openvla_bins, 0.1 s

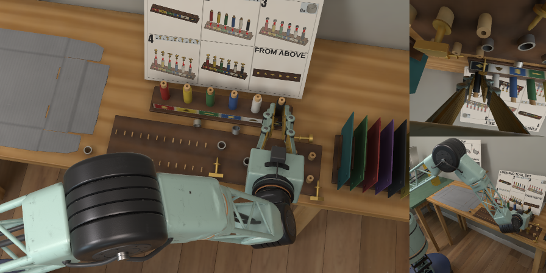R 183 -54 1311, 15 -70 70, -99 -15 6, 20. Base. Camera 1278, 0 -35 -94

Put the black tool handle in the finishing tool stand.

128 128 128 127 128 128 51 128 128 128
